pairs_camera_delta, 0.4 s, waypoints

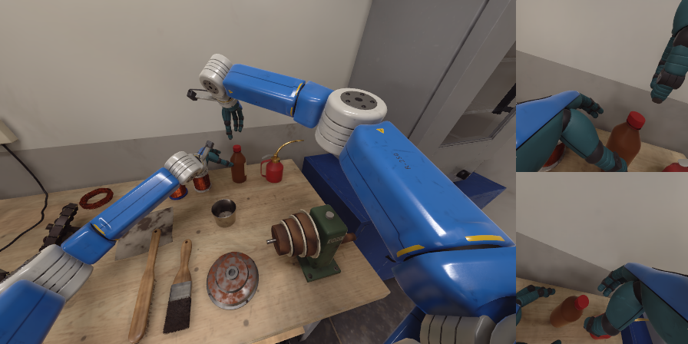R -88 -147 630, -1 79 61, 27 -58 77, 52, tips 15 13 124, 21 81 126, 5 81 126. L -136 -53 680, 66 10 74, 63 47 -62, 88, tips 15 5 124, 21 -98 126, 5 -99 125. Base. Camera 1412, 0 -80 -61

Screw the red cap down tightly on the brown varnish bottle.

done
